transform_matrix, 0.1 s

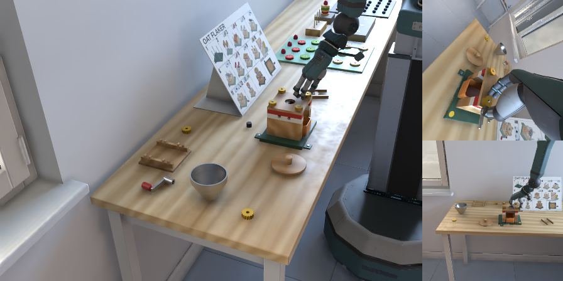R 405 -311 132, -11 -26 -96, 93 -36 0, 31, tips 15 25 124, 20 68 125, 4 73 127. Base. Camera 1742 48 849, -74 -39 -54, -44 90 -5
matrix: 0.348 0.931 -0.106 0.405 0.894 -0.364 -0.259 -0.311 -0.280 -0.005 -0.960 0.132; gripper: 0.031; thumb: 0.015 0.025 0.124; index: 0.020 0.068 0.125; middle: 0.004 0.073 0.127
base: 0.000 0.000 0.000

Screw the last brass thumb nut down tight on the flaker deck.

matrix: 0.300 0.947 -0.114 0.405 0.902 -0.320 -0.290 -0.309 -0.311 -0.016 -0.950 0.128; gripper: 0.030; thumb: 0.015 0.024 0.124; index: 0.021 0.069 0.126; middle: 0.004 0.069 0.125
